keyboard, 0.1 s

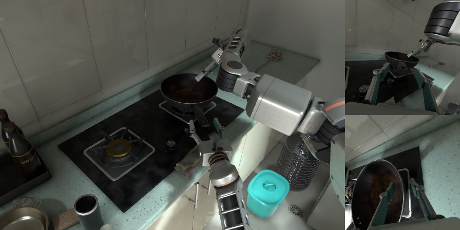R 146 639 1125, -62 78 3, 51 38 77, 51. L 118 611 725, -15 1 99, 99 1 15, 81. Camera 743, 0 62 79, 100 0 0

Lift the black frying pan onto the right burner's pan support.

R> f1 z9
